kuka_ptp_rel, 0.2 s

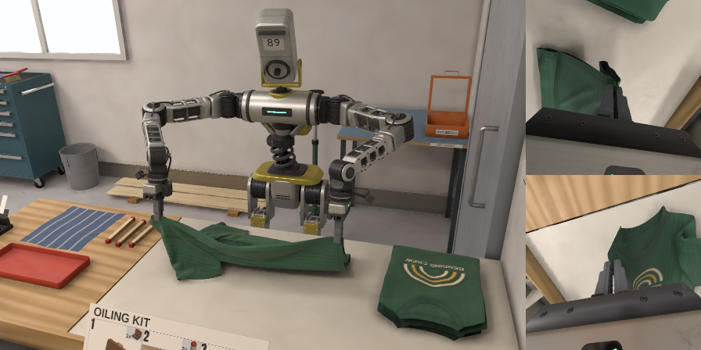R joints 93 50 -104 86 -95 68 -52, 541 -294 984, 21 0 -98, -98 1 -21, 5. L joints 94 54 -105 89 -95 68 126, 526 309 983, 20 0 -98, 98 -2 20, 4. Torso joints 488. Base. Camera 1728 499 1729, -86 -30 -40, -31 95 -4

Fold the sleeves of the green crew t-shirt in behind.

R: PTP_REL {A1 4.40, A2 1.94, A3 0.76, A4 3.76, A5 -1.56, A6 0.65, A7 2.05}
R: GRIP(7.0)
L: PTP_REL {A1 3.48, A2 2.40, A3 2.18, A4 3.21, A5 -1.49, A6 0.92, A7 1.06}
L: GRIP(0.0)
SET_torso({t1 -1.9})
